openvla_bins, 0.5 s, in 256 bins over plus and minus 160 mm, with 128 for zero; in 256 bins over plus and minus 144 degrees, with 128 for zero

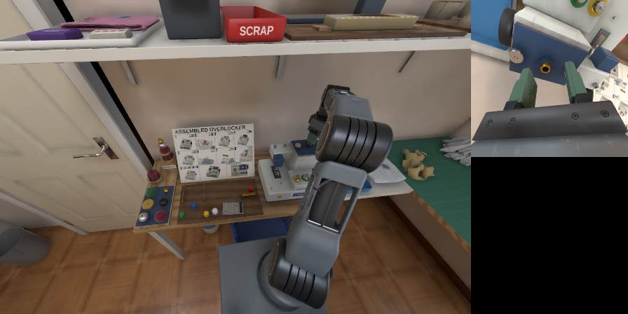R 350 -86 690, 1 68 73, -78 46 -42, 44. Base. Camera 749, 0 -68 -73

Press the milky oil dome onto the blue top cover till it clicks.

31 179 116 128 116 116 120 128 128 128
